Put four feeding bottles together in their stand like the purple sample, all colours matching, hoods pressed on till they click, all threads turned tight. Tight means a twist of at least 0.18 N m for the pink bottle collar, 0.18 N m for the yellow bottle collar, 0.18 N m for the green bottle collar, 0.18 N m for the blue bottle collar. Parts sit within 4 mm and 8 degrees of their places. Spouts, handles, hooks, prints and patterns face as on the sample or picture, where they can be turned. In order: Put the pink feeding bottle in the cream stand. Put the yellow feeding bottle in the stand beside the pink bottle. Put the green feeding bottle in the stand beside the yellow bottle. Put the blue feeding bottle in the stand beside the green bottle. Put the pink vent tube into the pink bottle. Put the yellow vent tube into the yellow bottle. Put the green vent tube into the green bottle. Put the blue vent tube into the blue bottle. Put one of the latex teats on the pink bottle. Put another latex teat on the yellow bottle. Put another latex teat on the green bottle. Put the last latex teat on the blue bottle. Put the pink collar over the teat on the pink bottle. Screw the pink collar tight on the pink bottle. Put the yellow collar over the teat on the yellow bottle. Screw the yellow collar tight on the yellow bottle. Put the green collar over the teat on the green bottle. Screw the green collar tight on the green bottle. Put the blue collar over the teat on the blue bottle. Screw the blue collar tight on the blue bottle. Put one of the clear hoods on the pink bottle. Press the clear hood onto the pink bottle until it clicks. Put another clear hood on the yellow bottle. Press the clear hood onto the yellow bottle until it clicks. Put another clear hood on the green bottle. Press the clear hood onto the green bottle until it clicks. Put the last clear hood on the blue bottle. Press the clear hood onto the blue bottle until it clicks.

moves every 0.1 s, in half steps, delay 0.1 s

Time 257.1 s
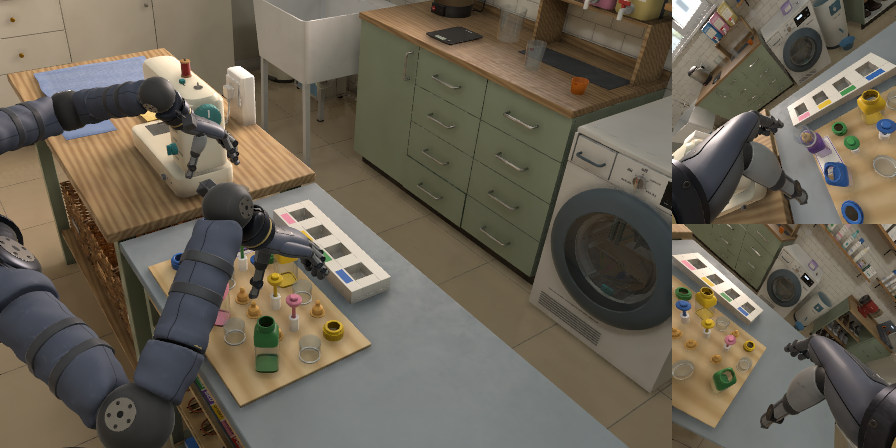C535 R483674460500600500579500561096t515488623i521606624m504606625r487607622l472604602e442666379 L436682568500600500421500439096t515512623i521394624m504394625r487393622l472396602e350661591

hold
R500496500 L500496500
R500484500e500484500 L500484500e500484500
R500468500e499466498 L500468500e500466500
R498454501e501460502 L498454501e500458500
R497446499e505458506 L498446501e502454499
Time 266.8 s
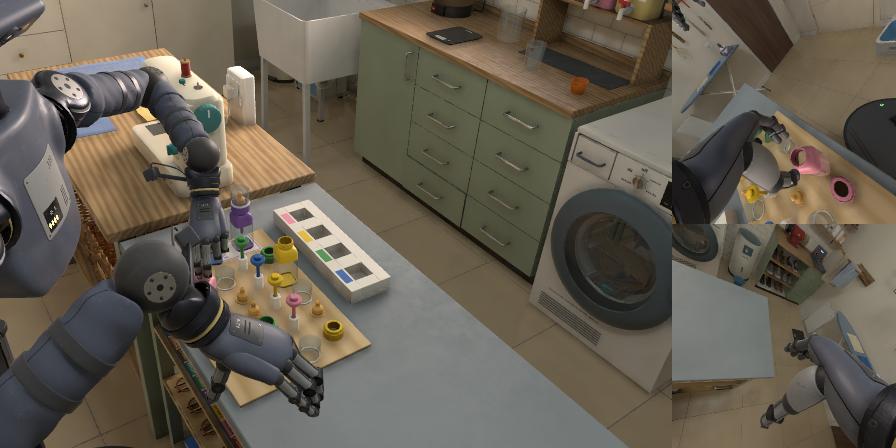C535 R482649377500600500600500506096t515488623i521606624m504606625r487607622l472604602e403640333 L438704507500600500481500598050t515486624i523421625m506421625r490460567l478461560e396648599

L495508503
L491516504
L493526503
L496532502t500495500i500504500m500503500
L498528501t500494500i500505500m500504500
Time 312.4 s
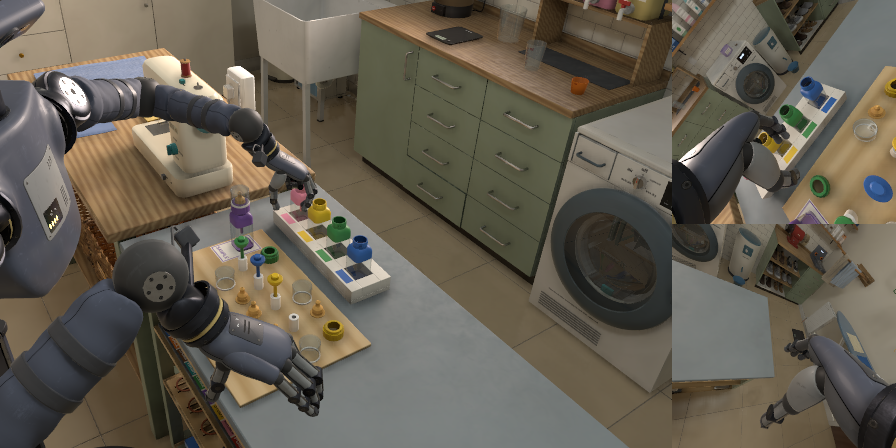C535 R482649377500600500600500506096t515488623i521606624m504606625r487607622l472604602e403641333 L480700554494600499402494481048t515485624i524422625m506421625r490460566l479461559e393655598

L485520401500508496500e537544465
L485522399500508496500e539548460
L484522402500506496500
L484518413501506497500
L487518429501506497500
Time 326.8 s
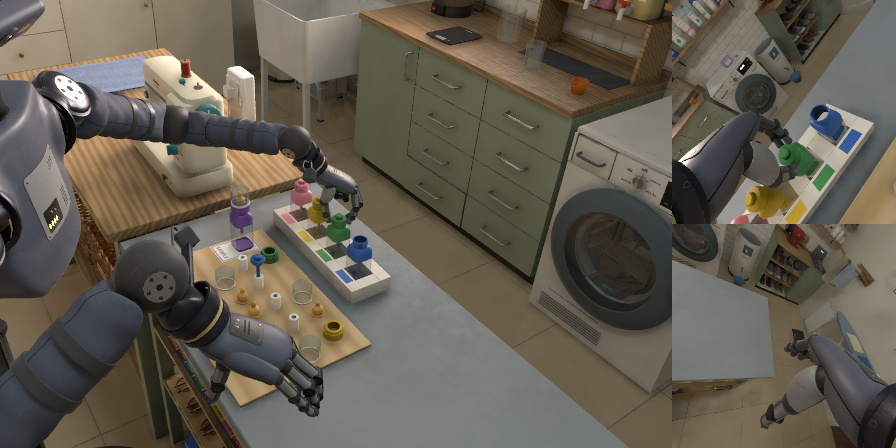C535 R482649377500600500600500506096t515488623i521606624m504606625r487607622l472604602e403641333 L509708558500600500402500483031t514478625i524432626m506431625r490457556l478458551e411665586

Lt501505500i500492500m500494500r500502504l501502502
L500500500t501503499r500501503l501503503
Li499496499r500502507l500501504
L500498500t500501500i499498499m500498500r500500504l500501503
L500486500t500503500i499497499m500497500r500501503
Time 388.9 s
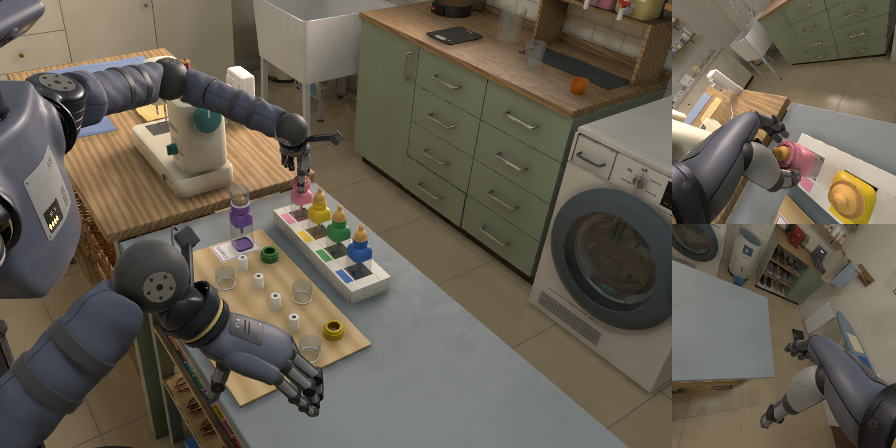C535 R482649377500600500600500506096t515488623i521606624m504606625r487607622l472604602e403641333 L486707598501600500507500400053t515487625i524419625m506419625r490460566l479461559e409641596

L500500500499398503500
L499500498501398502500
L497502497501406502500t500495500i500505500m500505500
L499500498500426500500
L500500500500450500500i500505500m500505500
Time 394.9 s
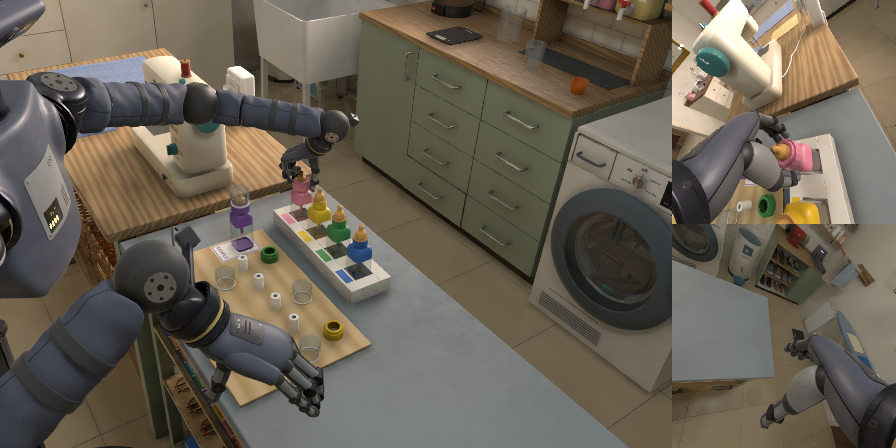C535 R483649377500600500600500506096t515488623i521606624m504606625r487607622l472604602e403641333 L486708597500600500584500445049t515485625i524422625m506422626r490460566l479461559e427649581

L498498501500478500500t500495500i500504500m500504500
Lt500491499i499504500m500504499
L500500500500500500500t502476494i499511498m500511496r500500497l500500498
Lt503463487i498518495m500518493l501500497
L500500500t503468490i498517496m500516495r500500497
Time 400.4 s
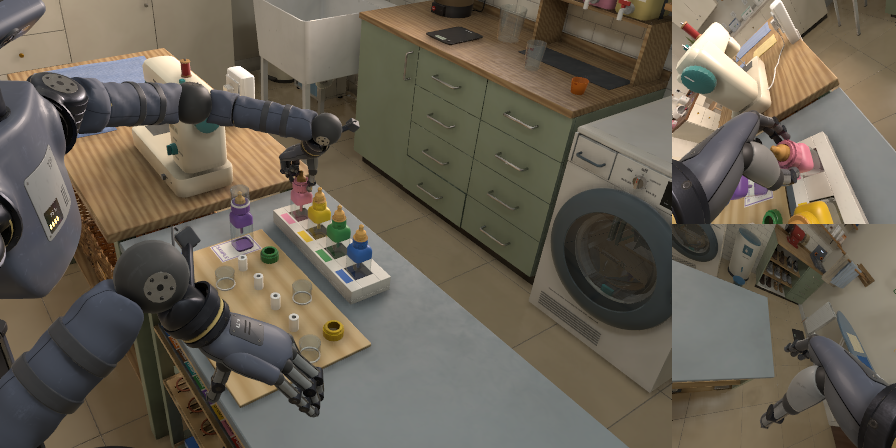C535 R483649377500600500600500506096t515488623i521606624m504606625r487607622l472604602e403641333 L486708598500600500569500428041t515482625i524426626m506426626r490460566l479461560e423650584

Lt502474493i498510497m500510496r500500497l500500497
Lt505459485i498517495m500517493l501500497
Lt504460485i498519495m500519493r500500497
Lt505459484i497522494m499522492r500500497l501499498
Ll501500498
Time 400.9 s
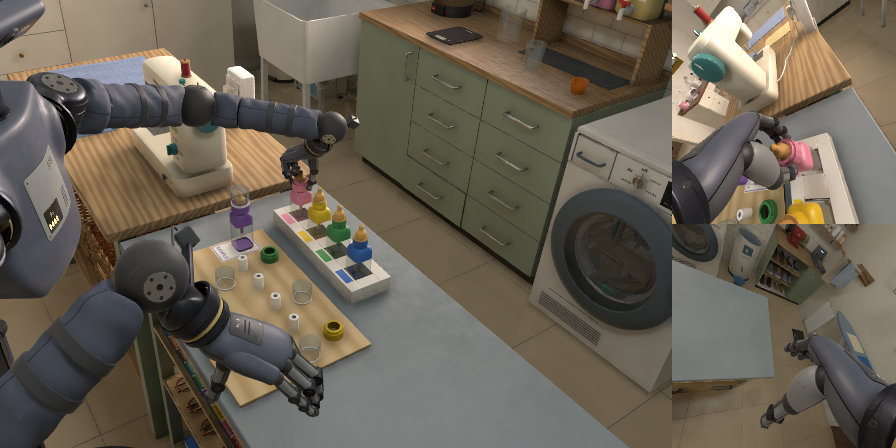C535 R482649377500600500600500506096t515488623i521606624m504606625r487607622l472604602e403641333 L486708597500600500575500434037t515478624i525427625m506426625r490460563l479461557e426651582

L498500501500506500500r500500497l500500498
L498500501500530500500r500500497l500500498e482490519
L498502501500558500500
L498502501500582500500i498522494r500499497l500499498
L498502501500598500500
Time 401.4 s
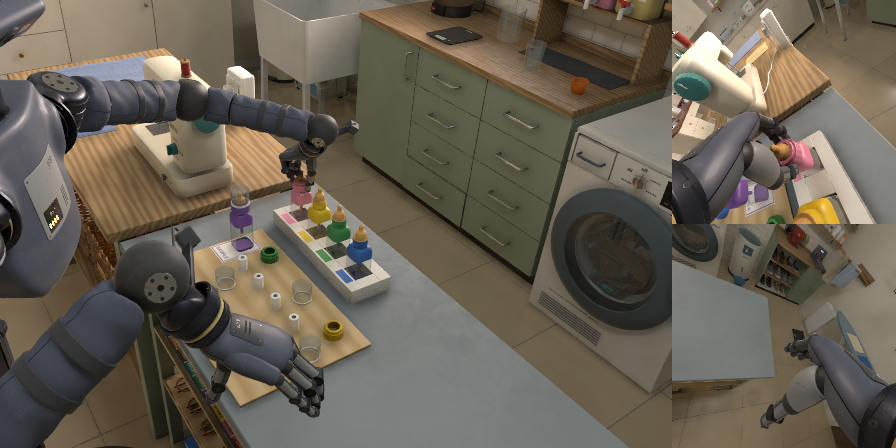C535 R483649377500600500600500506096t515488623i521606624m504606625r487607622l472604602e403641333 L486708597500600500551500414037t516479624i523427625m505427625r490460559l479460553e421649586

L499502503500606500500
L499502503500608500500t502460484m501520493r499499499l500499499e418470551
L499502503500608500500
L501502502500608500500
L501502502500608500500t501461485i497520494m500519493r500498499l500499499
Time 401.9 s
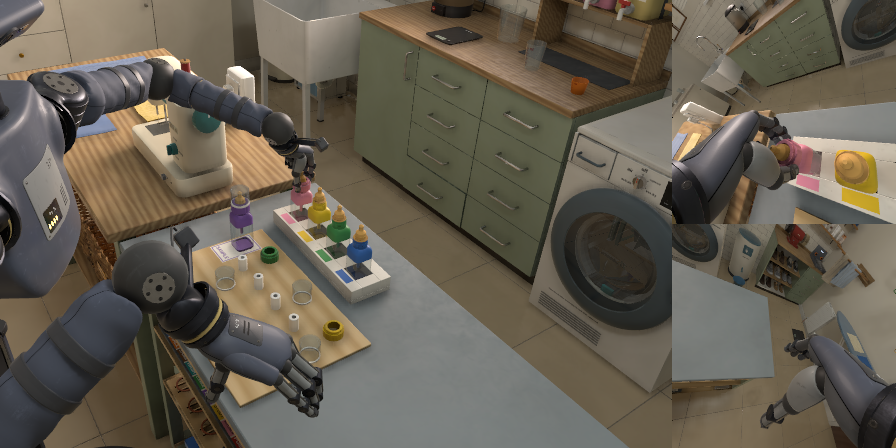C535 R482649377500600500600500506096t515488623i521606624m504606625r487607622l472604602e403641333 L485708597500600500454500411037t516479624i524427625m506427625r490459557l478459552e401643599

L499502503500602500500
L499502503499588498500t502463486i497519495
L499502503497574499500t502463486m500519493
L501502502498568501500
L502502504500564500500
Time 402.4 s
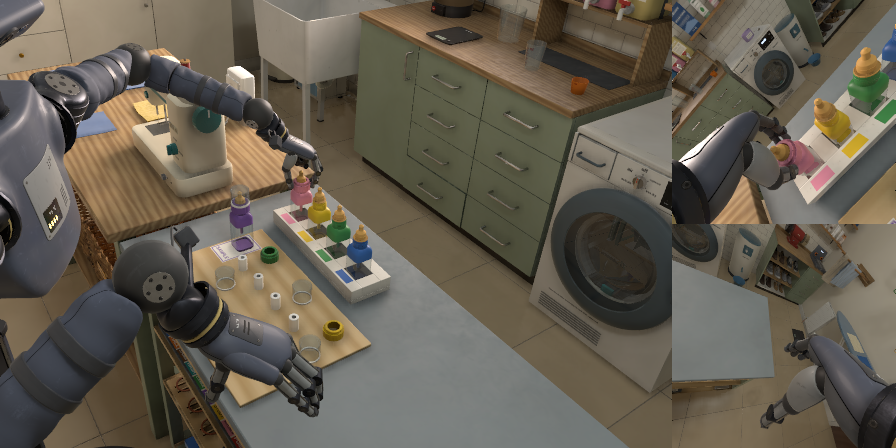C535 R482649377500600500600500506096t515488623i521606624m504606625r487607622l472604602e403641333 L485708597499600500403499476037t515479624i524427625m505427625r490457556l478458551e386636604

L500502504499560498500
L500502504499560498500
L502502504500560500500e518504496
L501502502500562500500
L503502501498556501500t499462485i498520494
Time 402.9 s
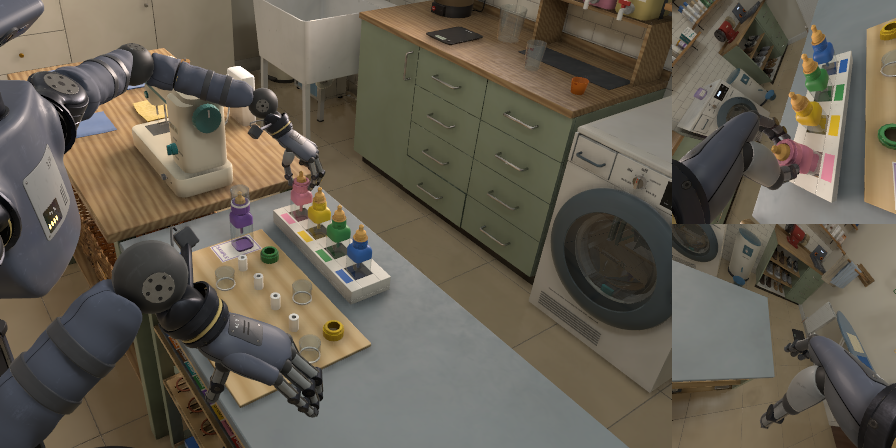C535 R482649377500600500600500506096t515488623i521606624m504606625r487607622l472604602e403641333 L485708597500600501408500539037t518479624i524427625m505427625r490457556l478458551e389637604

L502502499497532499500
hold
Lt495461485i498521495
hold
L500502500500506500500
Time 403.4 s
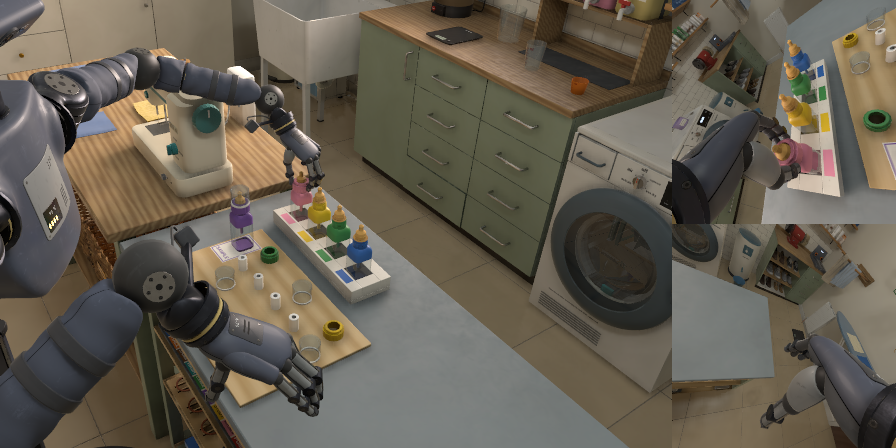C535 R482649377500600500600500506096t515488623i521606624m504606625r487607622l472604602e403641333 L485708598500600500414501550036t520478624i523427625m505428625r490457556l478458551e391639603

L500502500500518500500t494461485i498521494
L500502500500528500500t494462485
L502502499500532500500t493463486i498520494m501517494
L502502499500528500500
hold
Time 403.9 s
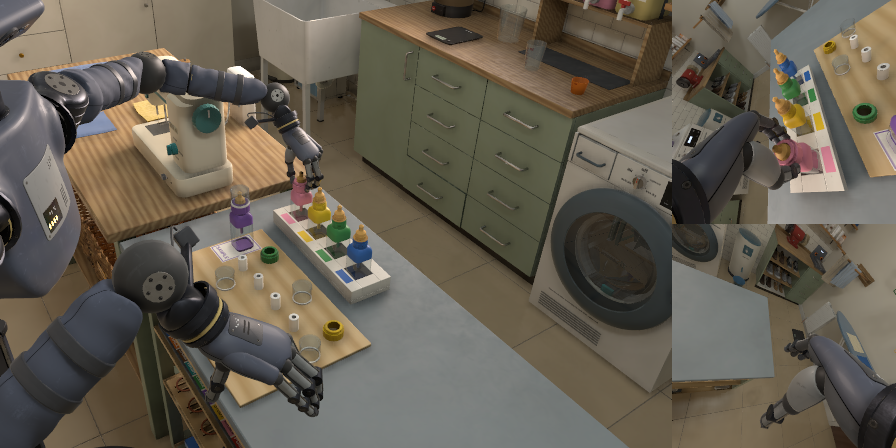C535 R482649377500600500600500506096t515488623i521606624m504606625r487607622l472604602e403641333 L485708597500600500425500566036t519479624i523427625m505428625r490457556l478458551e394640602

Lt492463486m502518494
Lt491461484i499521494
hold
Lt495476493i499513497m500512496
Lt500496500i499502500m499502500
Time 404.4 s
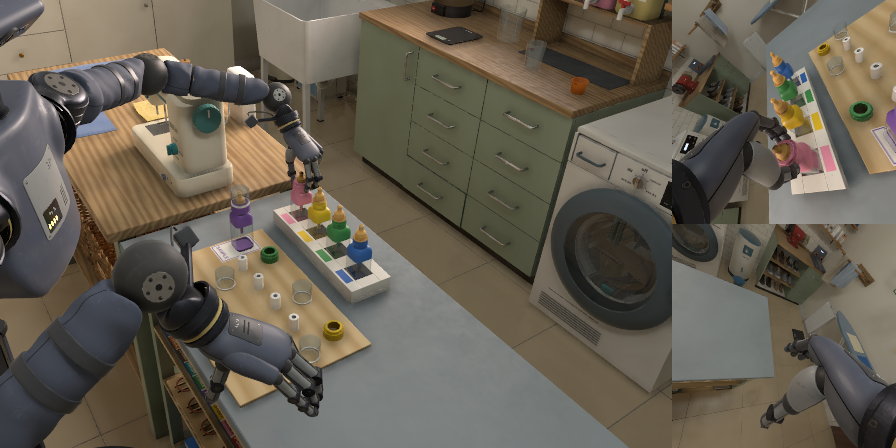C535 R482649377500600500600500506096t515488623i521606624m504606625r487607622l472604602e403641333 L485708597500600500427500568037t518479624i524427625m506427625r490457556l478458551e395641601

L500500500501500502500t501501500i499498500m499499500
Lt500502500i499497500m500497500
L498502501500500500500t500502500i500496500m500496500
L500500500500498500500t499506500i500494500m500494500r500501501l500501501
L500492500t498508500i500492500m500492500r500501502
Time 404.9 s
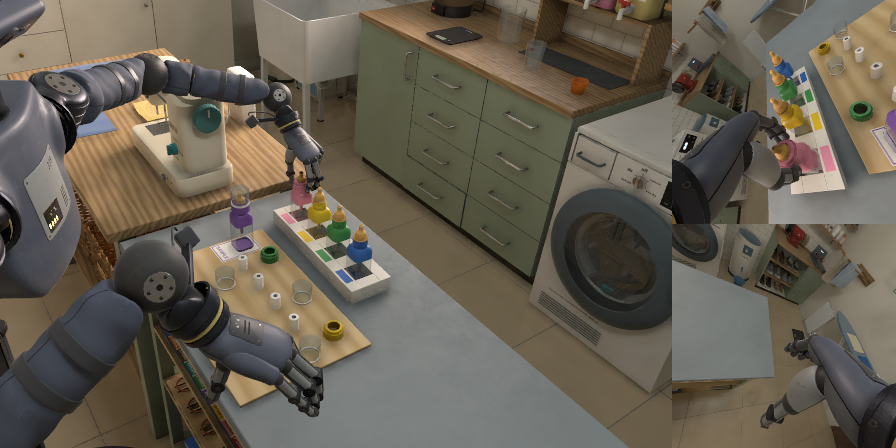C535 R482649377500600500600500506096t515488623i521606624m504606625r487607622l472604602e403641333 L485709597500600500426500568044t519483625i523423625m505424625r490457556l478458551e395641601

L500476500t497508500i500492500m501493500r500502506l501502505
L500454500t497505500i501496500r500501504l501501503
L501424493l501502506
L504410476t498500500r500500502
L511420447l500501504
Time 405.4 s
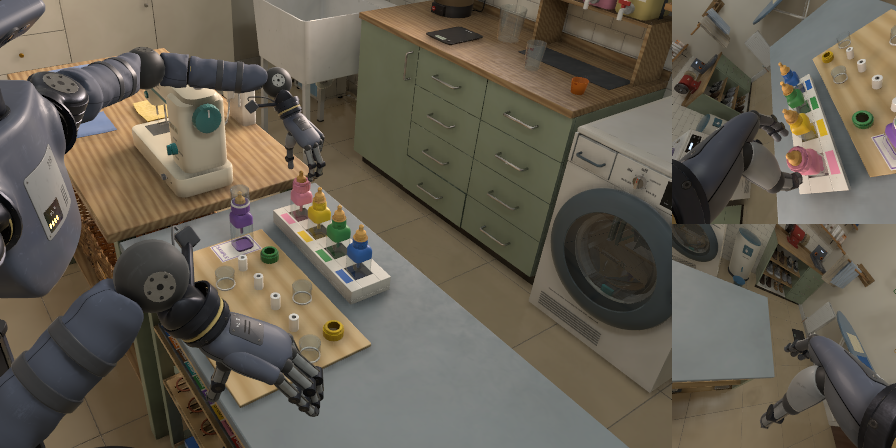C535 R482649377500600500600500506096t515488623i521606624m504606625r487607622l472604602e403641333 L486696596500600500426500567060t516491625i524415625m506416625r490459561l479461556e394638602

L516448420r500500502e504484500
L522484404r500500502e518490496
L523512397r500500502e521506493
L522526395r500500502e528514489
L521530398499492498500
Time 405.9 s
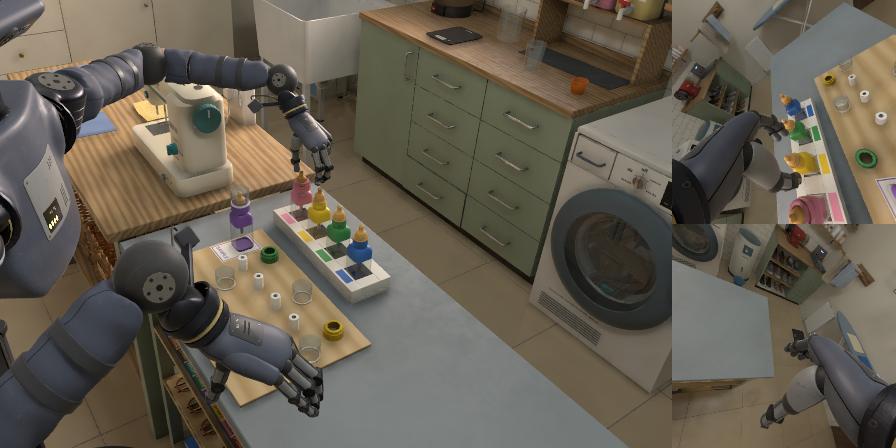C535 R482649377500600500600500506096t515488623i521606624m504606625r487607622l472604602e403641333 L491689572500600500426499567060t515491625i524415625m506416625r490459564l478461559e396635602

L521532398500476500500r500501501
L519530397500462500500r500501501
L520528396499456498500
L520528396499456498500
L520530396500454500500
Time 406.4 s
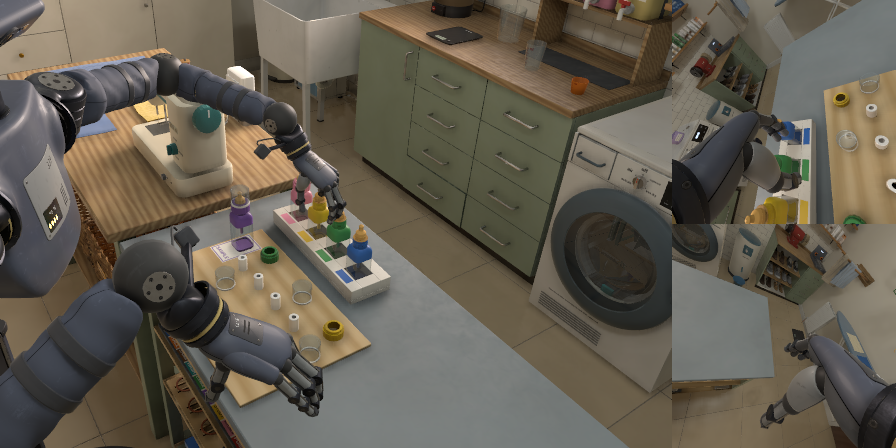C535 R482649377500600500600500506096t515488623i521606624m504606625r487607622l472604602e403641333 L497697543500600500410500543060t515491625i524415625m506416625r490460566l478461559e407639597

L523530397500454500500
L523528397499454498500e576536436
L521528398499454498500e578536425
L522530400499454498500e574540413
L520540405500456500500
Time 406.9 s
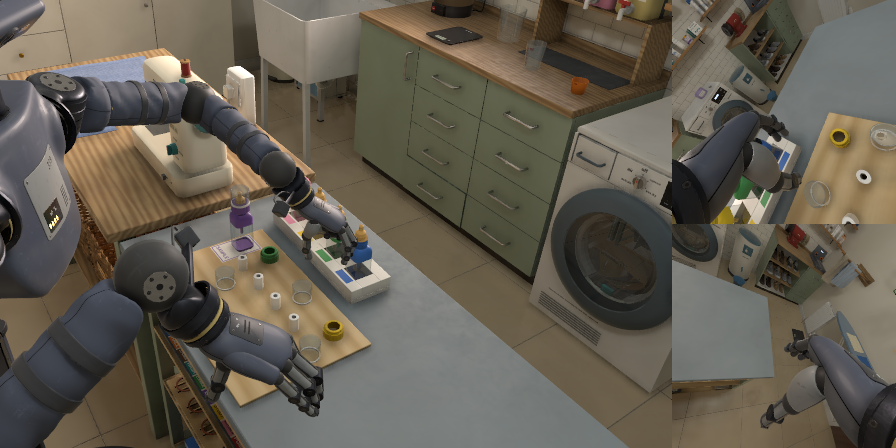C535 R482649377500600500600500506096t515488623i521606624m504606625r487607622l472604602e403641333 L503706515500600500400500501060t515491625i524415625m506416625r490460566l478461559e426649582

L517556417500458500500
L512568435500460500500
L508574459500462500500
L503568479502470499500e510536445
L500550491501486497500e503520472
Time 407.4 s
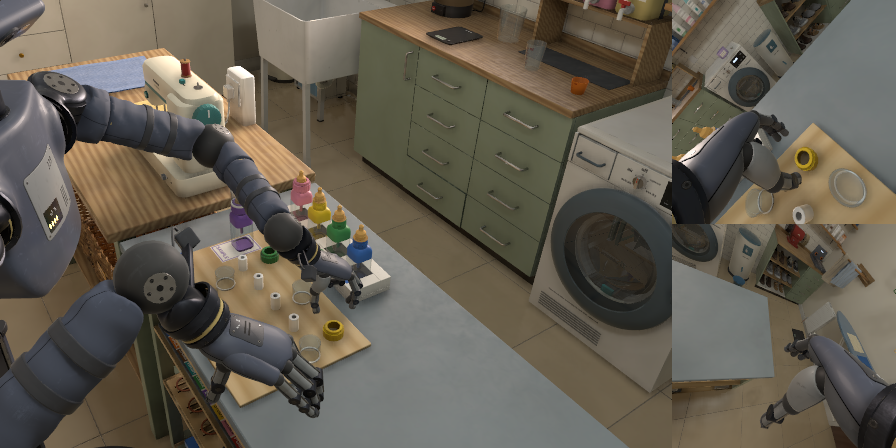C535 R482649377500600500600500506096t515488623i521606624m504606625r487607622l472604602e403641333 L506723497499600500407499464060t515491625i524415625m506416625r490460566l478461559e439662557

L501528497
L500512500
L498504501
hold
L500502500
hold
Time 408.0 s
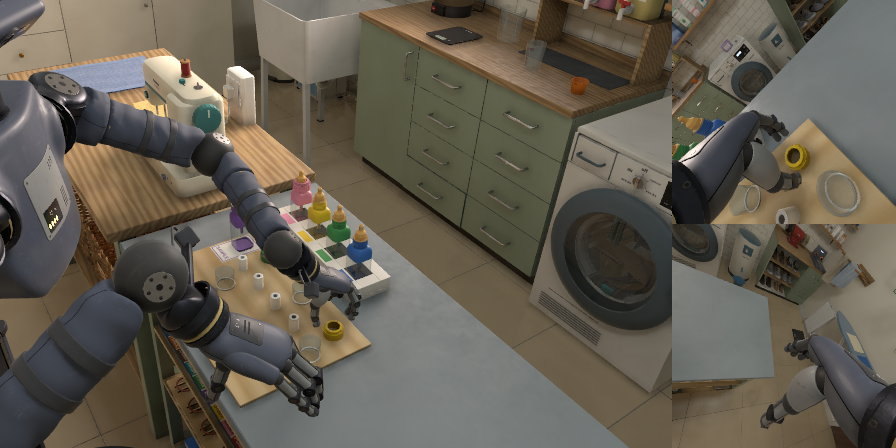C535 R482649377500600500600500506096t515488623i521606624m504606625r487607622l472604602e403641333 L507728496500600500408500461060t515491625i524415625m506416625r490460566l478461559e439666553

hold
hold
L501508502
L501518502
L500530500
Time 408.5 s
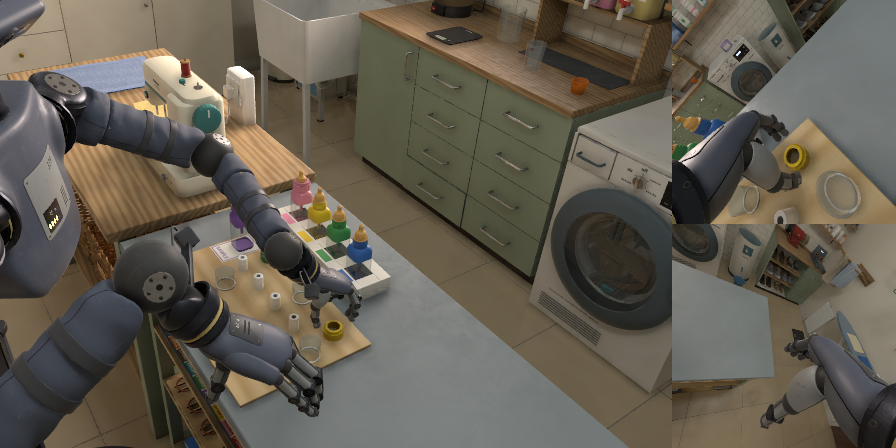C535 R482649377500600500600500506096t515488623i521606624m504606625r487607622l472604602e403641333 L507730496500600500408500461060t515491625i524415625m506416625r490460566l478461559e439666553

L500534500t500497500i500504500m500504500
L500528500t500496500i500505500m500505500
L500518500i500505500m500505500
L500508500t500496500i500505500m500505500
Lt500496500i500505500m500505500
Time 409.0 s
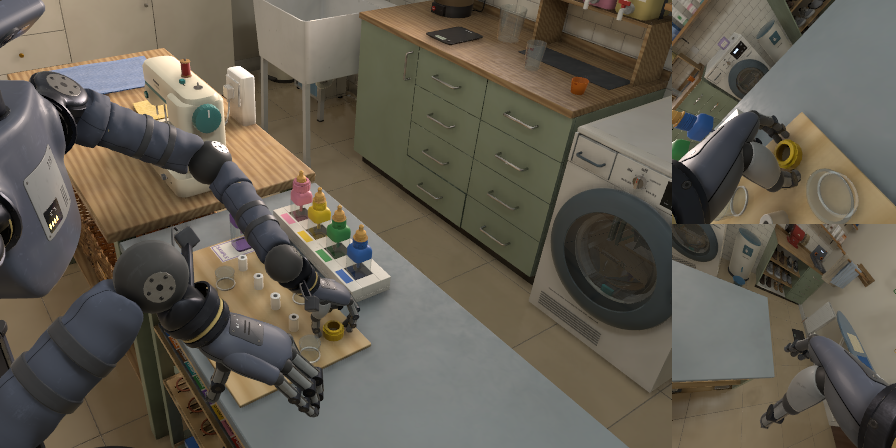C535 R482649377500600500600500506096t515488623i521606624m504606625r487607622l472604602e403641333 L507737496500600500408500461052t515487625i524420625m506421626r490460566l478461559e438669551

Lt500496500i500505500m500505500
Lt500496500i500505500m500505500
Lt500496500i500505500m500505500
Lt500500499i500505500m500501500
L498500501500498500500t500498499i500501499m500501499
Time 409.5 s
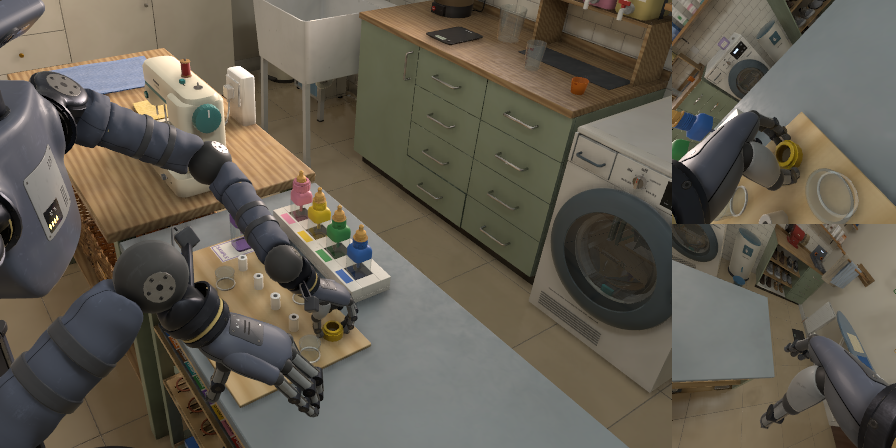C535 R482649377500600500600500506096t515488623i521606624m504606625r487607622l472604602e403641333 L507737496500600500408500461041t515484625i524427626m506427626r490460566l478461559e438669551

L500496500500496500500t500493499i499502499m500503499r500500499
L500482500500492500500t501487498i499503499m500505498r500500497l501500497
L501462502500484500500t501487498i499505499m500506498
L499432507500466500500r500500497e516478492
L498408514500450500500i499506499r500500497l501499497e523470487
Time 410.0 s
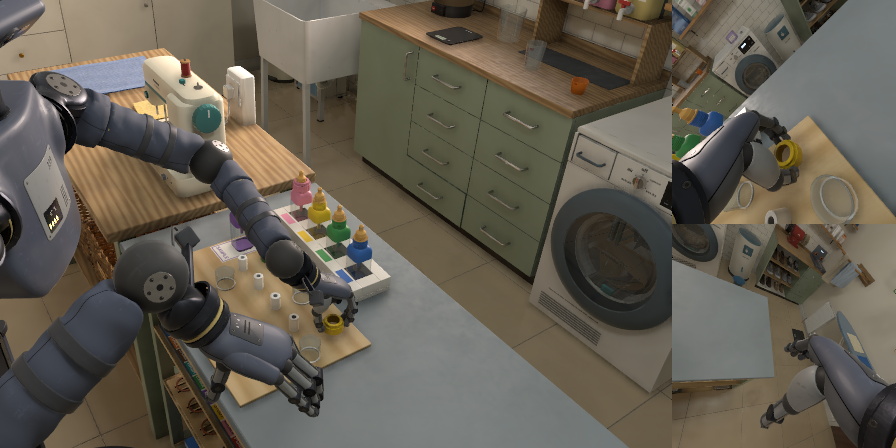C535 R482649377500600500600500506096t515488623i521606624m504606625r487607622l472604602e403641333 L507731496500600500413500451039t515482624i524427625m506428625r490460563l479461557e438669550

L495402533501442502500e520470491
L494410553499438503500r500500497e514472502
L492424574500436500500r500500497l500500498
L489438591500438500500
L489450600501438502500e498472534
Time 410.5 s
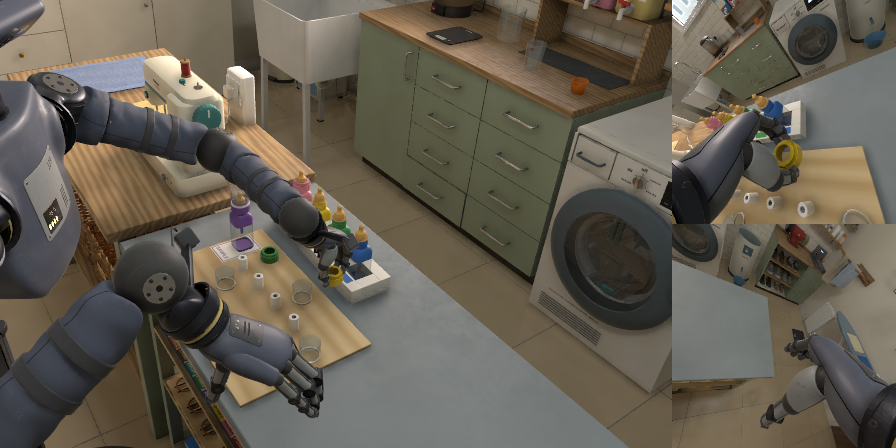C535 R482649377500600500600500506096t515488623i521606624m504606625r487607622l472604602e403641333 L505706513501600499458500409039t515482624i523428625m506428625r491460559l479460553e442661552

L488458604501438502500t500489499r500499498l500499498e507434545
L488460604501438502500e507410554
L488460604501436502500e504410547
L488460603501438502500i500505499r499499499l500499499e495420542
L488460603500438500500e491428537
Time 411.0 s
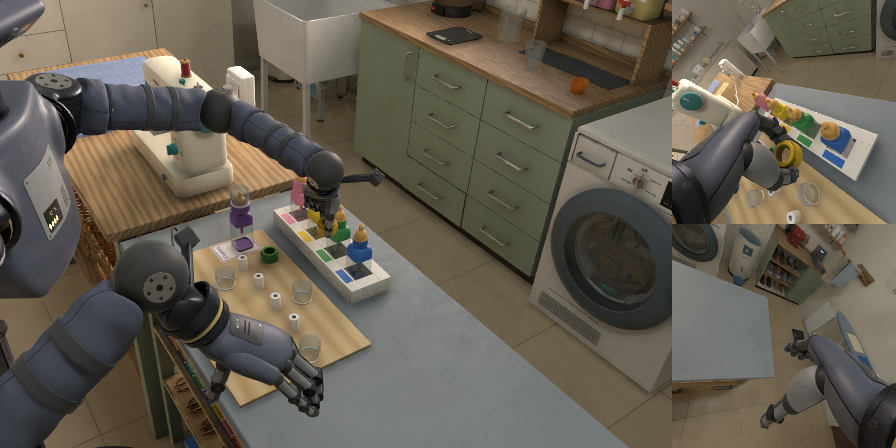C535 R482649377500600500600500506096t515488623i521606624m504606625r487607622l472604602e403641333 L502695538500600500511500401039t515482624i523428625m506428625r491459557l479459551e443644562

L488462604500438500500e488438532
L488462604500438500500r500498499e489446525
L489464602501440502500e490452518
Re497494499 L490472597499442503500e495462509
L490506579500446500500e501484497
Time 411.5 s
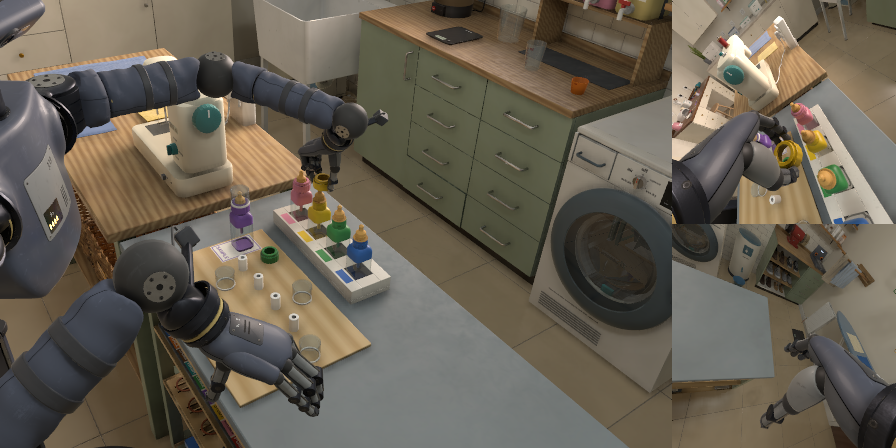C535 R482649377500600500600500506096t515488623i521606624m504606625r487607622l472604602e403641333 L499685567500600500565500424039t515482624i524428625m506428625r490457556l478459551e440627570

L494538558502454499500e508510490
L496542530501474502500
L500532509500492500500
L500516500
L498504501500500500500
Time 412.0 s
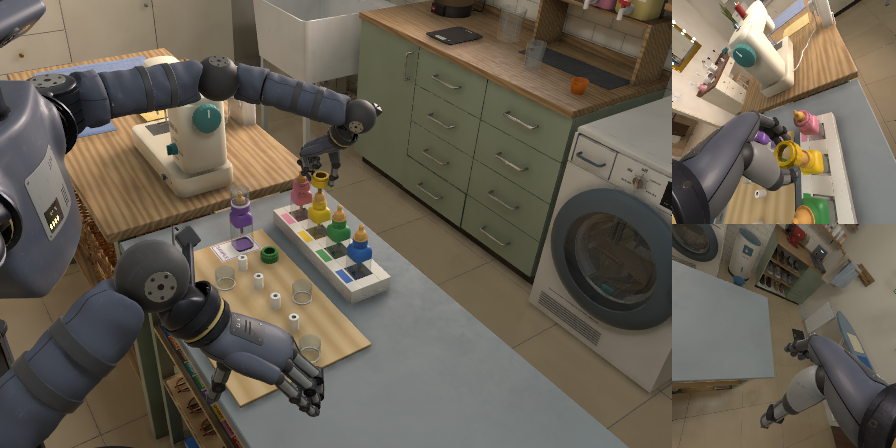C535 R483649377500600500600500506096t515488623i521606624m504606625r487607622l472604602e403641333 L497693578500600500583500445039t515482624i524428625m506428625r490457556l478459551e441628569

L498500501
hold
hold
hold
hold
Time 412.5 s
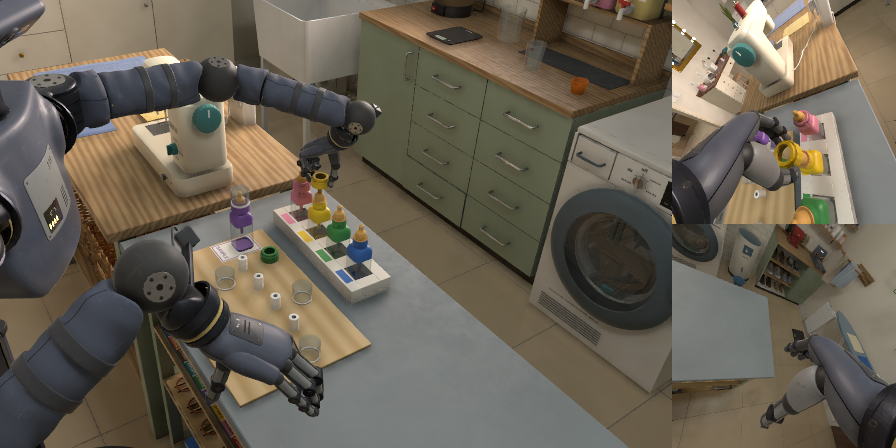C535 R482649377500600500600500506096t515488623i521606624m504606625r487607622l472604602e403641333 L497693578500600500583500445039t515482624i524428625m506428625r490457556l478459551e441629569

hold
L500514500
L501530502
L501542502
L501548502
L500540500
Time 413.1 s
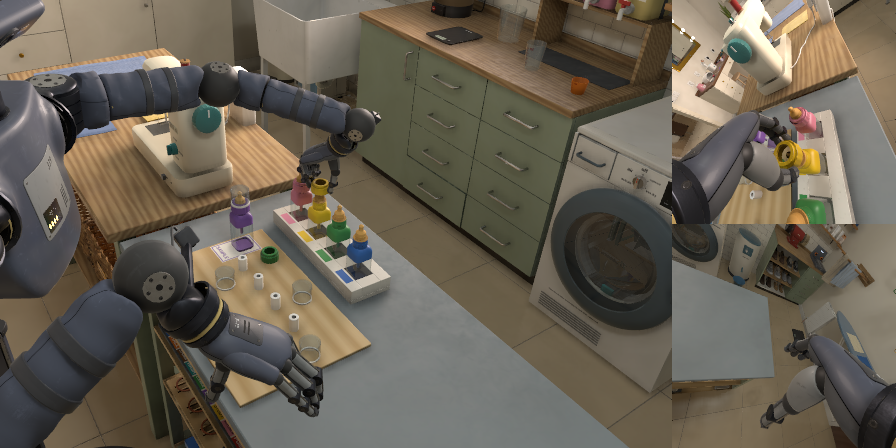C535 R482649377500600500600500506096t515488623i521606624m504606625r487607622l472604602e403641333 L497699578500600500583500445039t515482624i524428625m506428625r490457556l478459551e442632568

L500526500
L500518500
L499518498
L500512500
hold
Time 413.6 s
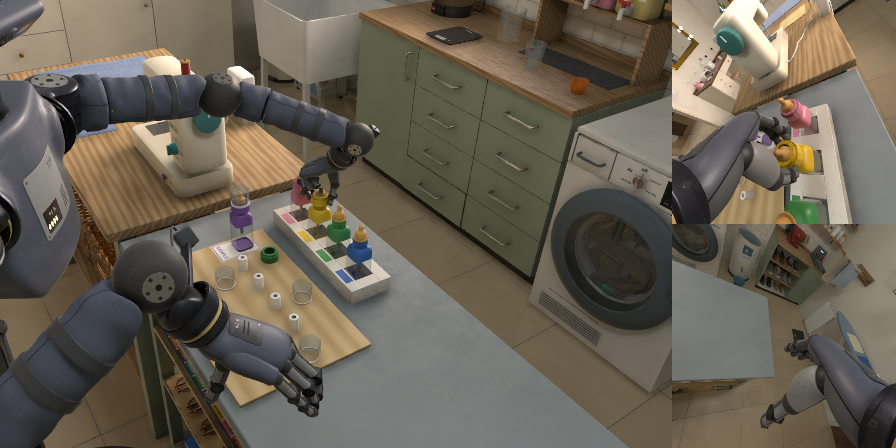C535 R482649377500600500600500506096t515488623i521606624m504606625r487607622l472604602e403641333 L497707578500600500583500445039t515482624i524428625m506428625r490457556l478459551e443637566

L500504500
hold
L500504500500504500500t501484497i499507499m500507498r500500501l500500501
L500504500500526500500t503472493i498513498m500513497
L501504502500552500500t504462487i498519495m500518494e482476533
